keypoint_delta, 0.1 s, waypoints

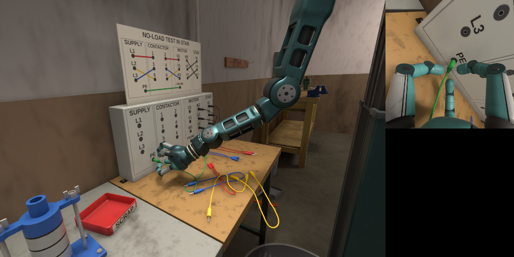R -141 321 667, -76 36 54, 36 -47 81, 28, tips 0 -21 137, 21 12 137, -18 11 137. Base. Camera 381, -1 27 96, 100 4 0

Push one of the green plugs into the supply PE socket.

R521438486530549485519558483t500500500i497499500m500500500 B500500500
